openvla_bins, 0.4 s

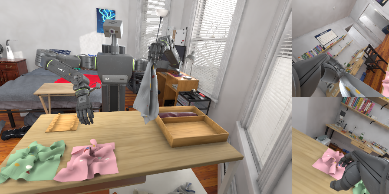R -261 106 701, 20 92 33, 21 29 -93, 50, tips 13 8 105, 18 71 105, 3 71 105, -11 71 103, -24 72 92. L 26 -166 660, -27 93 -25, 22 31 92, 0, tips 15 -43 101, 19 -51 107, 3 -41 103, -11 -39 102, -23 -41 92. Base. Camera 499, 8 -93 -37

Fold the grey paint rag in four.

159 109 130 133 142 97 160 128 128 128 128 128 128 128 128 128 128 128 128 128 128 128 128 128 128 128 128 128 0 128 128 128 128 128 128 128 128 128 128 128 128 128 128 128 128 128 128
